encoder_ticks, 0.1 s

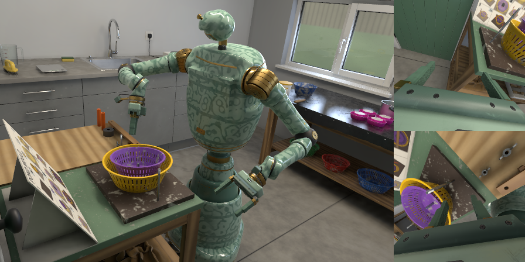R joints 76 43 -78 121 -146 90 90, 461 -102 136, 30 28 -91, -57 -72 -40, 53. L joints -36 28 23 123 -125 32 -31, 365 388 34, 86 -18 -48, -13 -98 13, 110. Torso joints 315. Base. Camera 1075 932 677, -64 -66 -40, -74 66 9
2909,2534,1162,3428,392,3070,3070,53,1642,2362,2311,3444,620,2417,1696,110,315,0,0,2048

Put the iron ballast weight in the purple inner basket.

2910,2613,1141,3439,412,3081,2997,58,1643,2362,2311,3445,619,2417,1697,110,315,0,0,2048
